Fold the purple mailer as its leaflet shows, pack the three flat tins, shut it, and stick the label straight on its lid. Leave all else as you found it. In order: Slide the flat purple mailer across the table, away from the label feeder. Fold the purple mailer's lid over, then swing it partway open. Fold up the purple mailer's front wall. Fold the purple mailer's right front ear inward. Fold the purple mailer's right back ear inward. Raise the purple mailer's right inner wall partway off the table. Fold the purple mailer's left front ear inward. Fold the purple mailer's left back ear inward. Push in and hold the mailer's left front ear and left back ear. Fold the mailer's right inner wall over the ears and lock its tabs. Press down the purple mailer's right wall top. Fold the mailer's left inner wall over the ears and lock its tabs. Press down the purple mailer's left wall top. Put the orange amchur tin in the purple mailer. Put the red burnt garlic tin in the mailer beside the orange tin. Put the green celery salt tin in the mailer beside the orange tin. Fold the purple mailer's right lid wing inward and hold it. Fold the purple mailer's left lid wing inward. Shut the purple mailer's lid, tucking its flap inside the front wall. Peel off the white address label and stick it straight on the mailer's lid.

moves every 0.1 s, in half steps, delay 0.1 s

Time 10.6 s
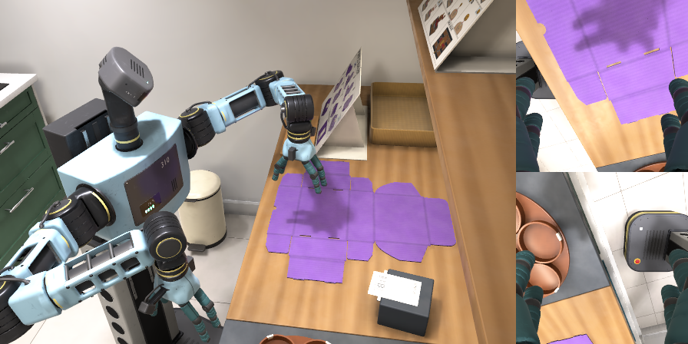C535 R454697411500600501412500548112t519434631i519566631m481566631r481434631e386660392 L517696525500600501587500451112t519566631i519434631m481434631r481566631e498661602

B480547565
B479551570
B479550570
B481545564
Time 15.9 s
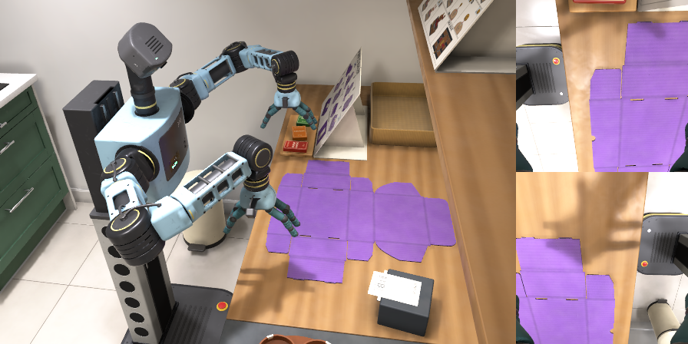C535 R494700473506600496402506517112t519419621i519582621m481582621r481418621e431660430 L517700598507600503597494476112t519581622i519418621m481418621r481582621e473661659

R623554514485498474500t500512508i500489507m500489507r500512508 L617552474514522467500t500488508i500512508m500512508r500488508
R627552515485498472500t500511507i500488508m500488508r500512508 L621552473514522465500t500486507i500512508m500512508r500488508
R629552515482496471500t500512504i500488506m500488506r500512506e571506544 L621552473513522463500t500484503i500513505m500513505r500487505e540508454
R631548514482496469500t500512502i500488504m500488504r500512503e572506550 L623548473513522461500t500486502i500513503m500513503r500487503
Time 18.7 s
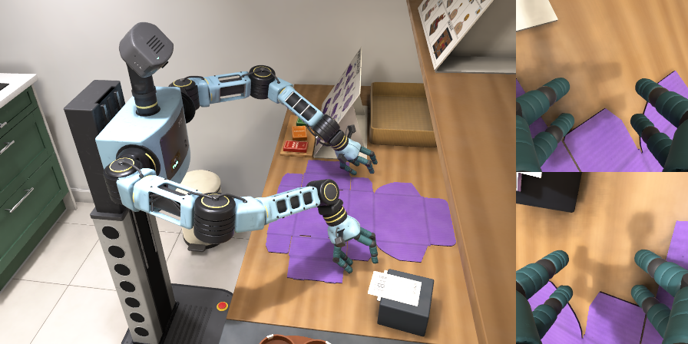C535 R553736479546585473413549506057t519464631i519536631m481534631r481463631e463673454 L573735586561578511569455443056t519536631i519464631m481467630r481536631e490674636

R414502498e462486450 L414502498m500495501
R412502496m500504500 L410502498m500494501
R414502496 L414502498m500493501
R420502495m500506500 L418502497m500492501
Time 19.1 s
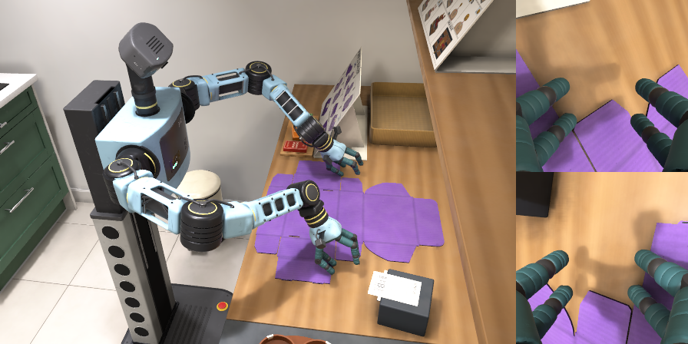C535 R539736478547584473414550506057t519464631i519536631m481533631r481463631e456671446 L560735585561578511568454443056t519536631i519464631m481468631r481536631e487673643

R422502494m500506500 L420502497m500491501
R422502494m500507500 L420504497
R422502494 L420504497m500490500
R422502494m500508501 L422504494m500490500
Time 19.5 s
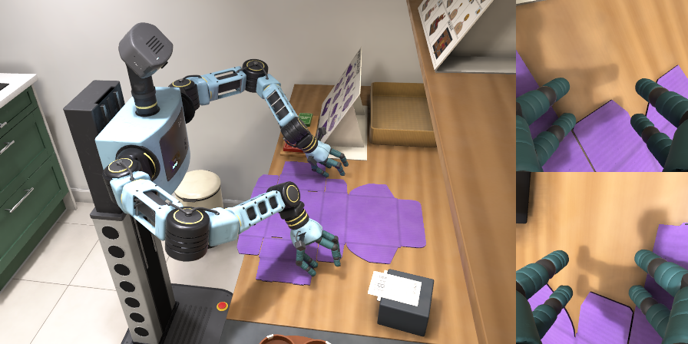C535 R527736478547584473414550506057t519464631i519536631m481534631r481463631e449670439 L548735585561578511568454443056t519536631i519464631m481467631r481536631e484673647

R422502494 L422504494m500489500
R422502494m500508501 L422504494m500488500
R424502496e461496475 L422504496m500488501e492500512
R430502497m500508500 L430504497e494500509
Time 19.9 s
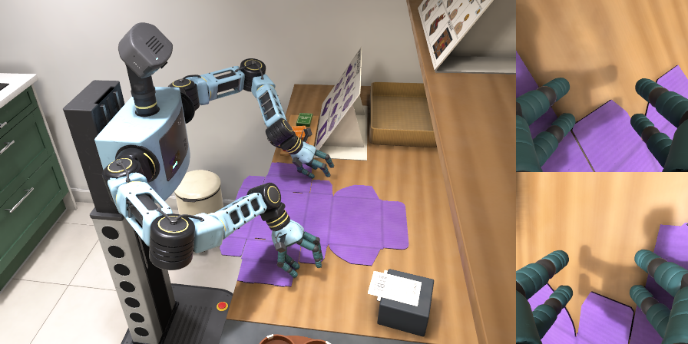C535 R515736477547584473413550506057t519464631i519536631m481535631r481463631e442670434 L536735584561578511568454443056t519536631i519464631m481466631r481536631e482674649

R444502496m500509500 L442504496m500487501e497500505
R469500496 L467502498e500498500
R491494496m500509500 L489496498m500487500
R507480497 L506482497m500487500
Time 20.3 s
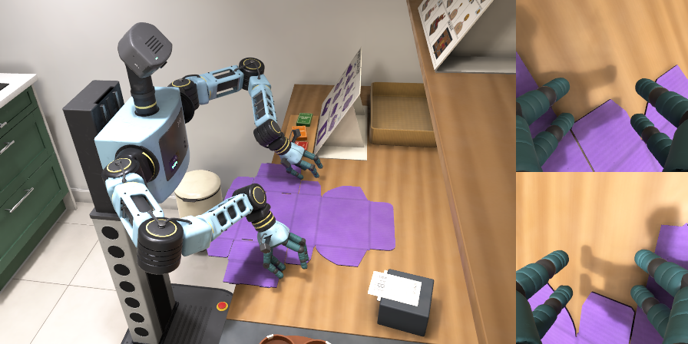C535 R508735476546584473413550506057t519464631i519536631m481537631r481463631e438670432 L529734583561578511569455443056t519536631i519464631m481464631r481536631e482673650

R511466496 L512468498m500488500
R510458498m500502500 L510460500
R506460499m500495500 L506460501m500504500
R502472500m500494500 L502472500m500509499
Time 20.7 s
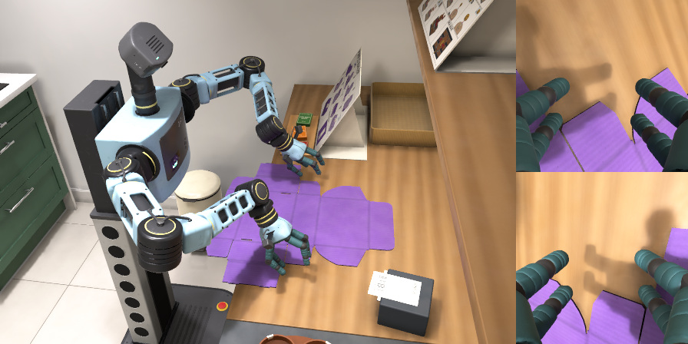C535 R510730476546585473413549506057t519464631i519536631m481542631r481463631e438668432 L531729583561579511569455443056t519536631i519464631m481454631r481536631e482671650

Rm500494500
Lm500506499
R500498500 Lm500503500
hold
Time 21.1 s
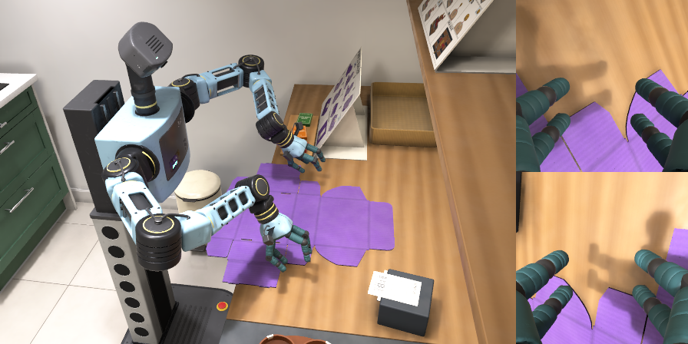C535 R510728476546585473413549506057t519464631i519536631m481537631r481463631e438667432 L531728583561579511569455443056t519536631i519464631m481463631r481536631e482670650

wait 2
R504496497518512509500t500506500i500494500m500494500r500506500 L483494509496494509500t500506500i500494500m500495500r500506500
R509492496538524517500t500502500i500496500m500496500r500504500 L465490519492488522500t500518500i500482500m500483500r500518500
R515486493558536526500t500511498i500484497m500484497r500516497 L443488533485478537500t500521500i500477500m500478500r500523500
R517484493566542528500t500505500i500495500m500495500r500505500 L426490542481472548500t500517500
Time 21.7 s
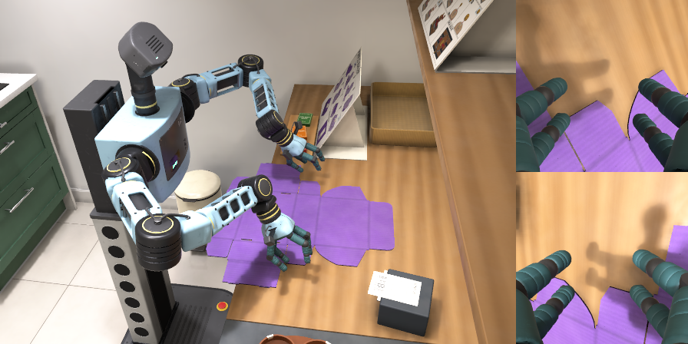C535 R511728475539590480411543518050t519467631i519533631m481533631r481467631e437667431 L528727584555582511574458447075t519547631i519456631m481455631r481545631e480670653

R517482493571544530500t500505500i500495500m500495500r500505500 L415502548478468555500i500489500
R517484491573546529500t500500501i500499501m500499501r500501501 L411516549478466559500
R519484490573546529500t500510498i500484496m500484496r500516496 L415530548478468557500
R519486490573546531500t500503500i500499500m500498500r500502500 L421536545480470555500
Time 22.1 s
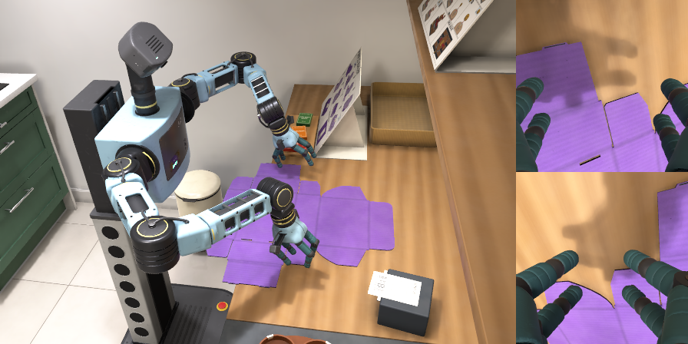C535 R514726475522597509415514551038t519472631i519526631m481526631r481474631e436669431 L515728592528596508591477465102t519559631i519441631m481441631r481559631e473670660

R523486492573544531500t500508499i500489498m500490498r500510498 L434534537484474546500
R525488493571546532500t500497501i500507502m500506502r500494502 L448528528488480535500
R530492496571546530500i500505501 L469516518492488522500
R534494498571548530500 L483508509
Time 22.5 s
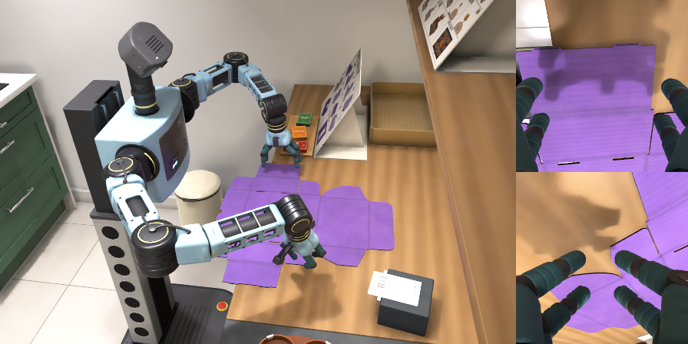C535 R518723474511588547435471570029t519477631i519521631m481522630r481479631e437672431 L504734597503600501598498480103t519559631i519440631m481441631r481559631e467672665

R541496501571548530500
R547498503569550530500
R554500506569550532500
R557502510567550532500
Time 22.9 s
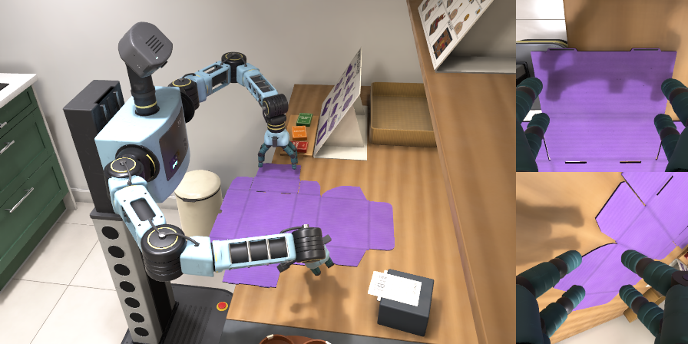C535 R525723475513569571459439567034t519475631i519525631m481525631r481476631e442678434 L503734598501600500598499481103t519559631i519440631m481441631r481559631e466672665

R555502510562546529500
R547502510553540523500
R530502507535528516500
R515500505
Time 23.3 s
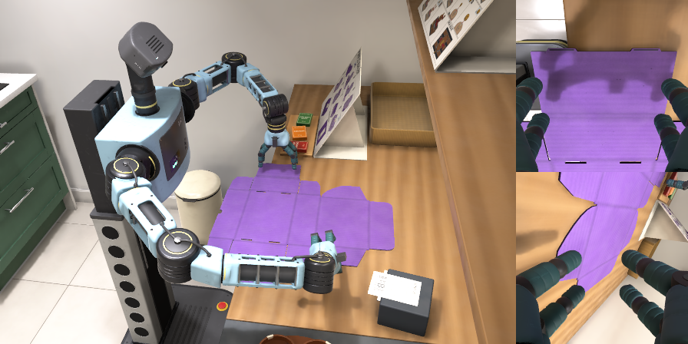C535 R534722477524544587487413547034t519475631i519525631m481525631r481475631e446685438 L503734598500600500598500481103t519559631i519440631m481441631r481559631e466672665

hold
hold
hold
hold
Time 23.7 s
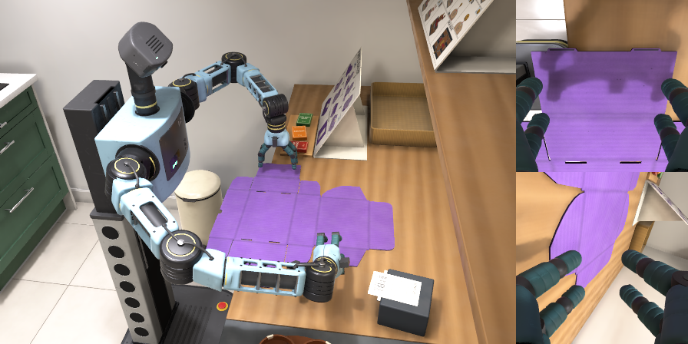C535 R535722477526541587490411545034t519475631i519525631m481525631r481475631e446685438 L503734598500600500598500481103t519559631i519440631m481441631r481559631e466672665

hold
hold
hold
R496498503
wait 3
R498498500 L498516500
L498532498
L496538501499500494500
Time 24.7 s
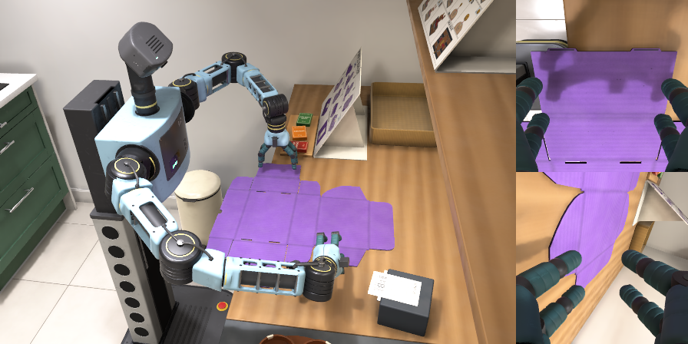C535 R535722477526541587490411545034t519475631i519525631m481525631r481475631e446685438 L503735598500600500598499481103t519559631i519440631m481441631r481559631e466673665

L494530501498500488500
L494516501497500482500
L492504501496500480500
L492500501496498480500
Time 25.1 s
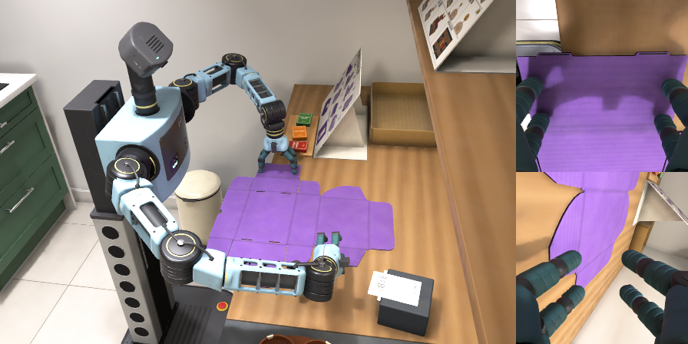C535 R535722477526541587490411545034t519475631i519525631m481525631r481475631e446685438 L503740598506600499598493481103t519559631i519440631m481441631r481559631e464674666

L494500501496500478500
L494500501496500478500
L494500501496500480500i500501500
hold
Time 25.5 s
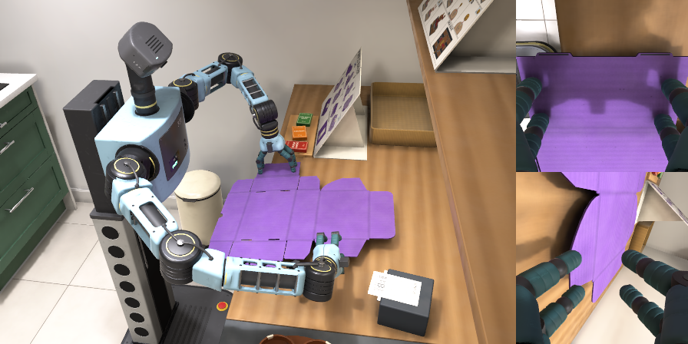C535 R535722477526541587490411545034t519475631i519525631m481525631r481475631e446685438 L502739598517598497597482481103t519559631i519440631m481440631r481559631e460674669

L496502501497500493500
hold
Lm500500501
hold
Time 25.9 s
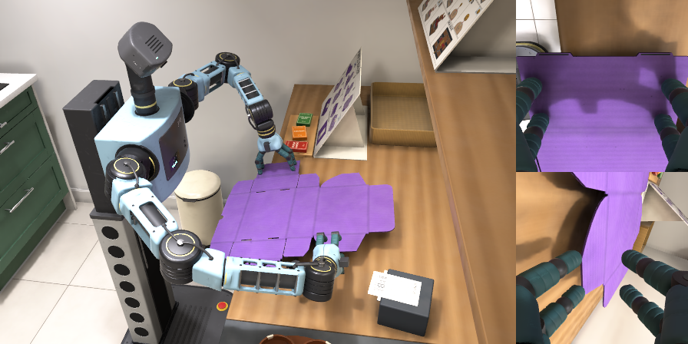C535 R535722477526541587490411545034t519475631i519525631m481525631r481475631e446685438 L502739598521598496596478481103t519559631i519440631m481441631r481559631e459674669

Li500502501
R501504508
R508514521500500502500
R512524534
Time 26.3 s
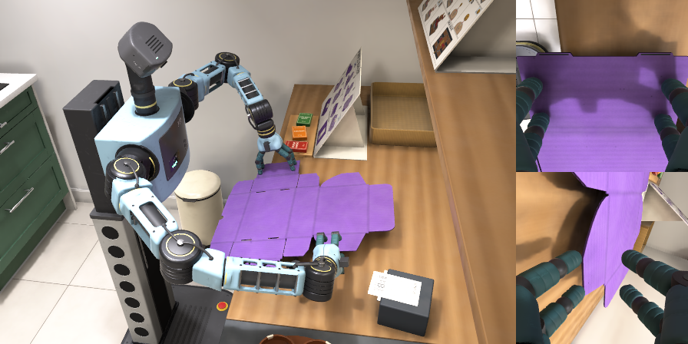C535 R535723478526541587490411545034t519475631i519525631m481525631r481475631e446686439 L502739598521598495596478481102t519559631i519441631m481441631r481559631e459674669

R517528546501498504500
R515530550
R516528554500500502500
R513524550
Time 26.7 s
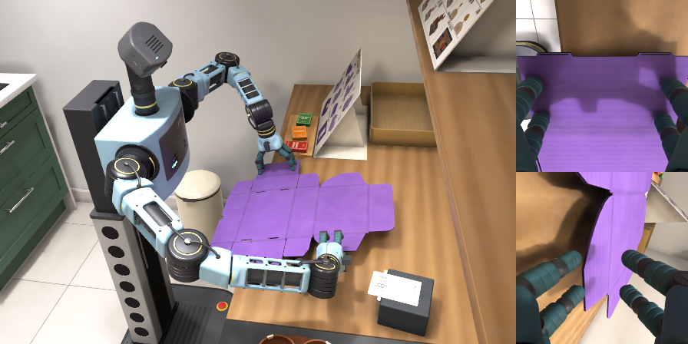C535 R538727484524541588491411545034t519475631i519525631m481525631r481475631e450688443 L502739598521598495596478481103t519559631i519440631m481441631r481559631e459674669

R511520549
R507516537
hold
R502504510 Lm500500499
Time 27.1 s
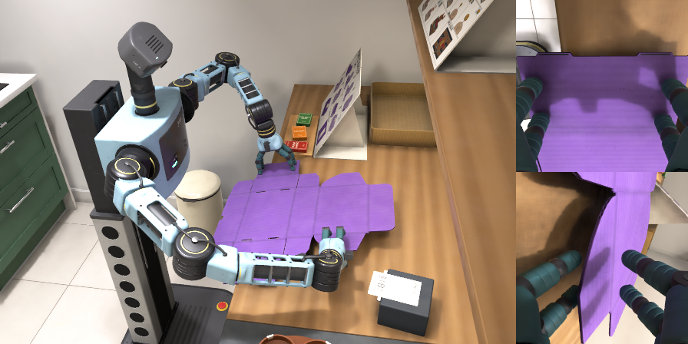C535 R540731492525541588491411545034t519475631i519525631m481525631r481475631e452690445 L502739598521598495596478481103t519559631i519441631m481441632r481559631e459674669

hold
hold
hold
Rt500505500i500496500m500495500r500505500
hold
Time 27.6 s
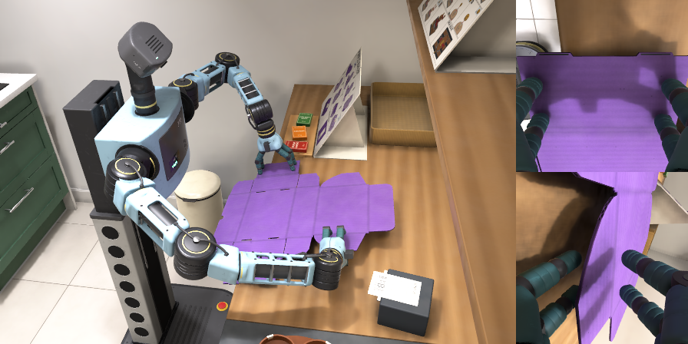C535 R540731493525541588491411545034t519475631i519525631m481525631r481475631e452690445 L502739598521598496596478481103t519559631i519441631m481441631r481559631e459674669

Ri500496500m500495500r500505500
Rt500505500i500496500m500495500r500505500 Li500502500
Rt500505500i500496500m500495500r500505500
Ri500496500m500495500r500505500 Lt500500501m500500501
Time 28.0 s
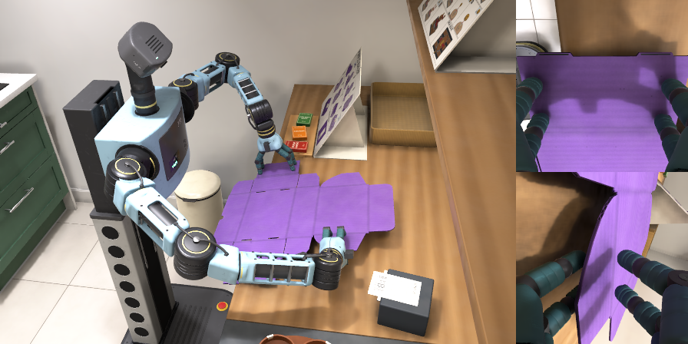C535 R540731493525541588491411545023t519481631i519520631m481519631r481481631e452690445 L502739598521598496596478481103t519559631i519441631m481441631r481559631e459674669

Rt500505500i500496500m500495500r500505500
Rt500505500i500496500m500495500r500505500 Li500502501
Ri500496500m500495500r500505500
Rt500505500i500496500m500495500r500505500
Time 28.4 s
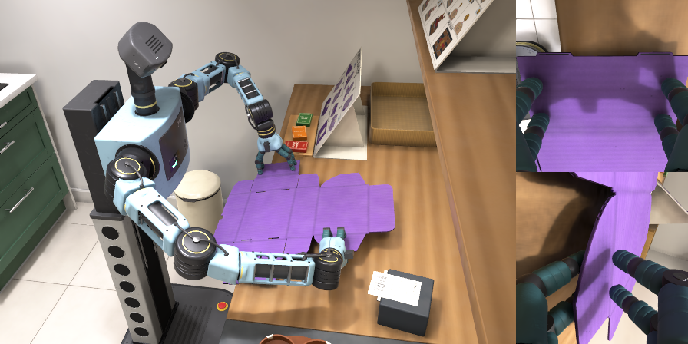C535 R540731493525541588491411545013t519487631i519516631m481513631r481487631e452690445 L502739598521598495596478481102t519560632i519441631m481441631r481559631e459674669

Rt500505500i500496500m500495500r500505500
Ri500496500m500495500r500506500 Lt500501500i500503501m500501501r500498501
Rt500505500i500501500m500495500r500506500 Lt500497501i500508502m500507502r500492502
Rt500503499i500496499m500495498r500505498 Lt500494501i500512502m500512502r500488502
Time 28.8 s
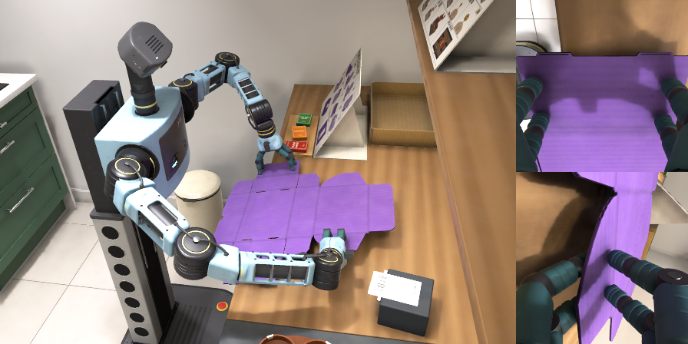C535 R540731492525541588491411545004t519492631i519511631m481509632r481491632e452690445 L502738598521598495596478481102t519560632i519441631m481441632r481558631e459674669

Rt500509495i500487494m500485492r500514492 Lt500492501i500514502m500514502r500487502
Rt500514492i500478489m500476486r500522486 Li500514502m500514502r500489502
Rt500514492i500478488m500475485r500524485 Li500508502m500509501r500496501
Ri500480489 Lt500500499i500503501m500504501r500502500
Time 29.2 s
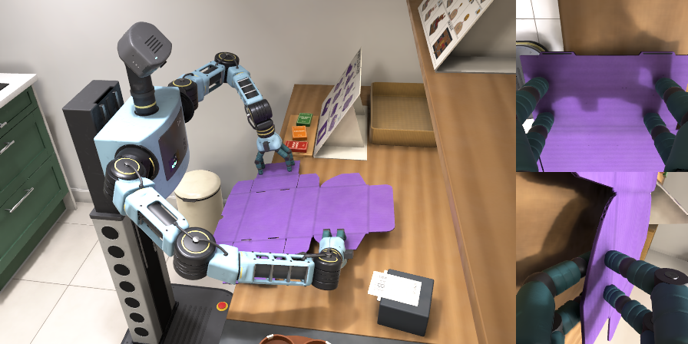C535 R540731493525541588491411545000t519494630i519508630m481507631r481493631e452690445 L501738598521598496596479481090t519553633i519447632m481446632r481548633e459674669

Lt500502499i500500501m500501500r500505499
Lt500503499i500499500m500499500r500507499
Lt500506499i500494499m500493499r500512498
Li500493498m500493498r500512497
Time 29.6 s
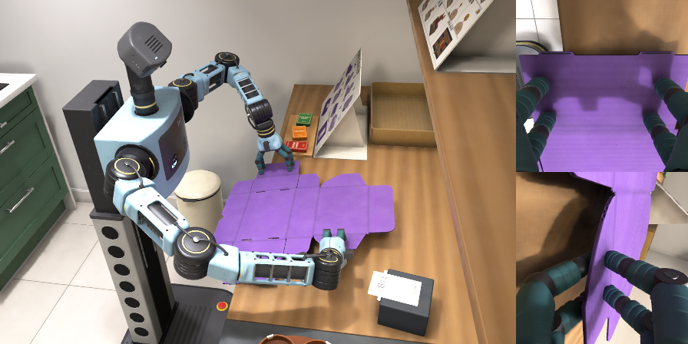C535 R540731493525541588491411544000t519494630i519508629m481507630r481493631e452690445 L502738598521598496596479481093t519555632i519446632m481446632r481551633e459674669

Li500493498m500492498r500511497
Lr500506498
R498502498499500496500 L500506502500500502500i500495499m500495499r500501500
R496508499500500488500 L502506502502498512500r500498501
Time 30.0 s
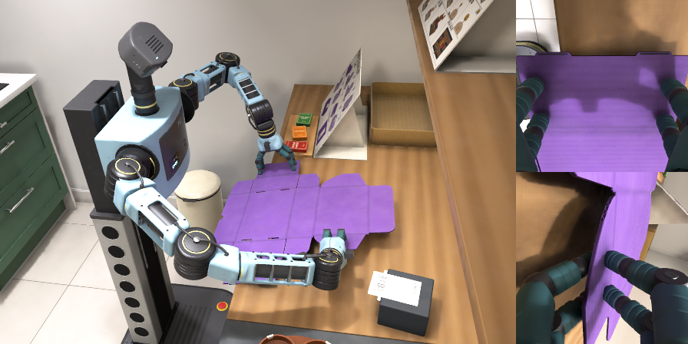C535 R540731493525541588491411544000t519494630i519508629m481507630r481493631e452690445 L502739598521598496596478481102t519559631i519441631m481439631r481562630e459674669

R492504499500498476500e483504485 L504506499504498522500t500501500m500498500r500497501
R484488501499498464500 L504506499505500528500m500499500e539494479
R476468502498496456500 L504506499505500528500m500501500
R471452505499496451500 L504506499504500524500i500499500
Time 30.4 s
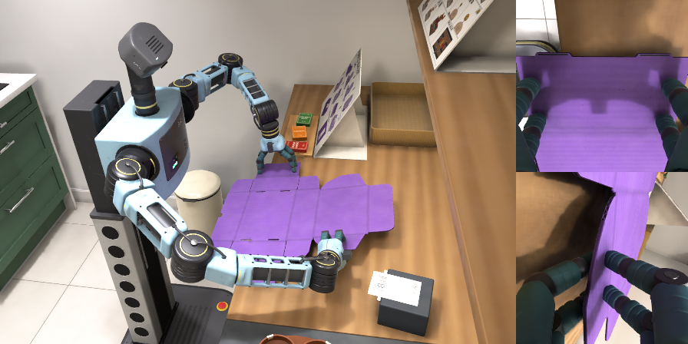C535 R539731493529538588479413545000t519495630i519508629m481507630r481493631e448690441 L503740598510600498598490481105t519559631i519438630m481437630r481560631e464673666

R467448506499496451500 L502510500503500518500i500500501m500502501
R465448507499494451500 L500512500i500502501m500502501
R463450507501492451500 L500514502i500503501r500499501
R461452509501490449500 Li500504501m500503501
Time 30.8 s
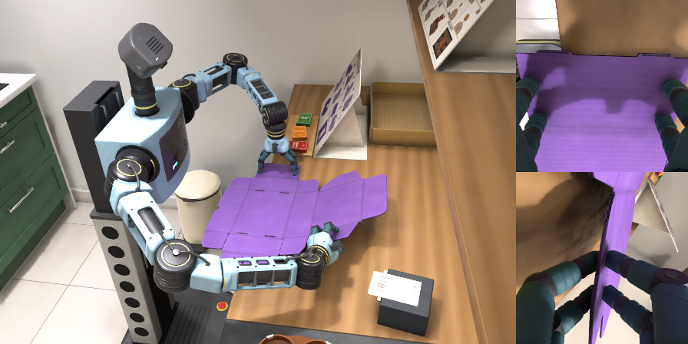C535 R535723493536530588456422545000t519495629i519509630m481506630r481492631e439690435 L503740597500600500598500481106t518560631i519438631m481438631r481560631e467673664

R459458510503490449500 Lr500498501
R459460510501490451500 Lt501499500i500504501m500504501
R455464510501488451500t500511495i500479489 Li500505501
R454466513501486451500
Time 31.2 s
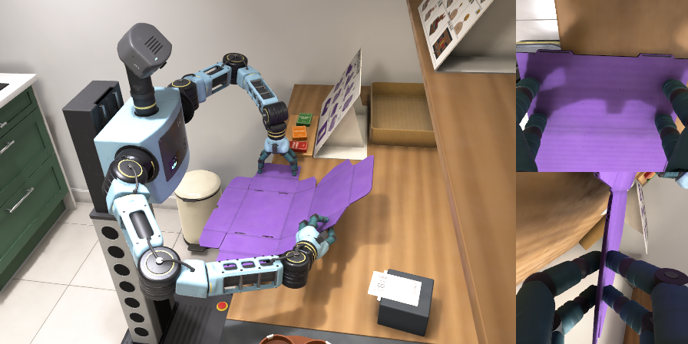C535 R528716494539519590434437542000t519495629i519509630m481506630r481493631e432692432 L503740597500600500598499480106t518560631i519438631m481438631r481560631e467673664

R452470513501484451500 Lt501499500i500506501m500505501r500498500
R450472513501482453500 Lt500498500i500506501
R450476513499482453500 Li500507501m500506501
R448478514499482453500
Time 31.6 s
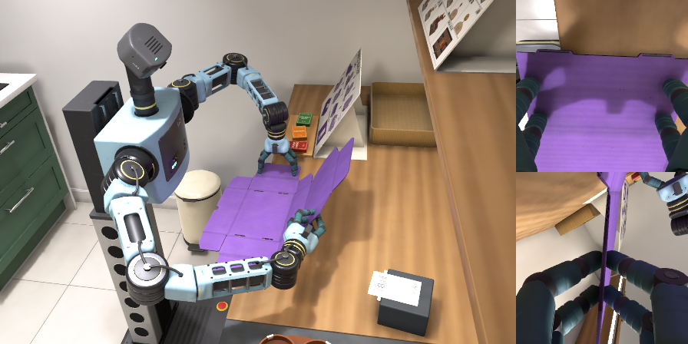C535 R520711495535509593417457535000t519495629i519509630m481506630r481493630e426693430 L503741597500600500598500480105t519560630i519439630m481439630r481560631e467673664

R448482514497480454500 Li500507502r500497501
R446486514496480454500 Lt500498501i500507502m500507502
R446490516496480454500
R446494516494480454500
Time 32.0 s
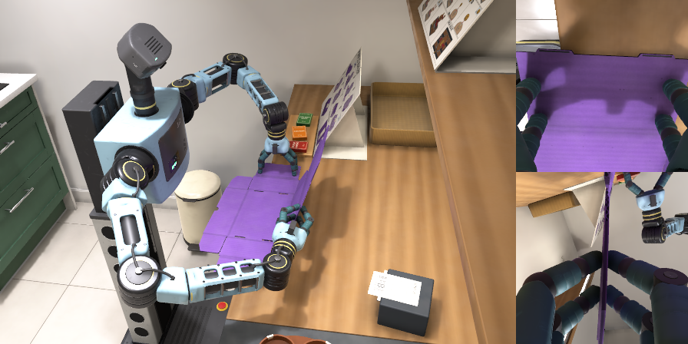C535 R512707497527502596406481527000t519495629i519509630m481506630r481493630e422694429 L503741597500600500598500480104t519560630i519440630m481439630r481560630e467673664

R446498516494478454500 Lt500497502i500507503m500507502
R446502516492478457500
R446506516490478457500 Li500507503m500507502r500497502
R446508518488478457500 L501512504500498500500t501497501
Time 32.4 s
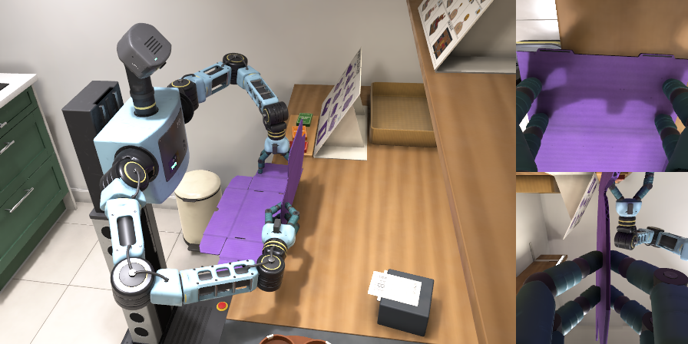C535 R503707498517500599402506517000t519495629i519509630m481506630r481494630e420694429 L503740597500600500598500480104t518560631i519440631m481441631r481559631e467673664

R446512518486480456500 Li500508502
R446518518484480456500 Lt501496501r500497501
R448522516484480456500
R452528515482480459500
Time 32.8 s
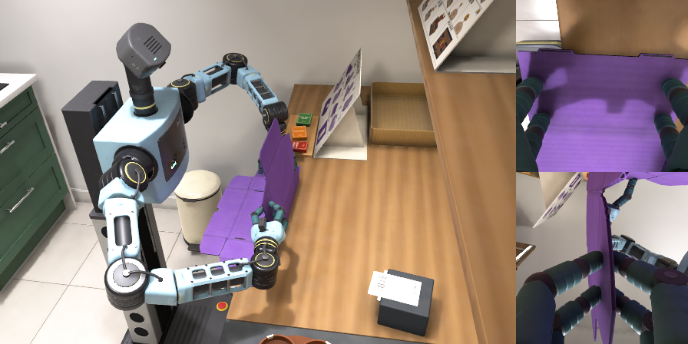C535 R493707501507504600405531506000t518495629i519509630m481507631r481494630e417693428 L503740597500600500598500480103t519560631i519441631m481442631r481560631e467673664

R454534513482482459500t500510495i500478487m500476484r500522487 Lt500497500
R456538512480484459500t500512493i500479488m500477486
R457544510480486457500 Li500507501
R461548509480486457500 Lm500504501
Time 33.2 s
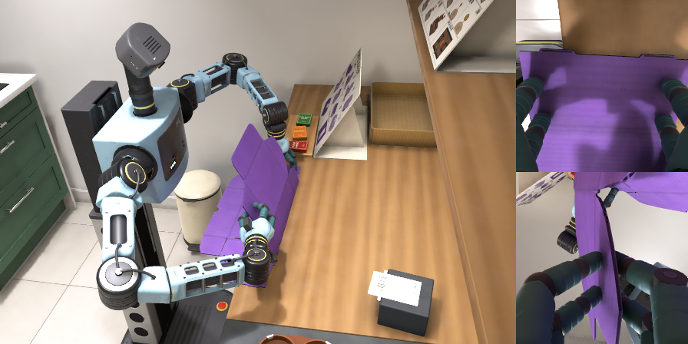C535 R484711503499512599416554493000t518495629i519509630m481508631r481494629e413691427 L502740597500600500598500481101t519559631i519442632m481442631r481560631e468673664

R467550508480488459500 Lm500503501r500496500
R469544506481490463500 Li500505501m500502501r500495500
R476536504484492470500
L500512502t499499501i500504501m500502501
